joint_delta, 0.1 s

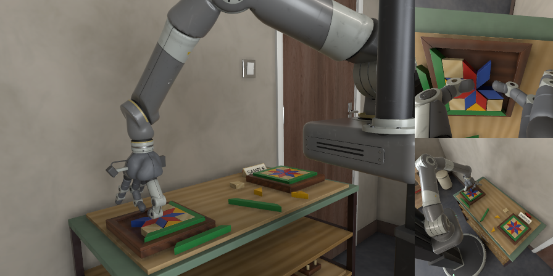R joints -81 58 -38 93 32 53 -6, 412 481 865, 2 0 -100, 97 26 2, 35, tips 0 -31 158, 30 123 159, 0 27 161, -30 124 157. Torso joints 829. Base. Camera -400 635 1182, 91 -39 -14, -40 -92 -5

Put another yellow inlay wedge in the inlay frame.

R517464506556503461443498t500502500i500502498m500500500r500500500 T499 B500500500
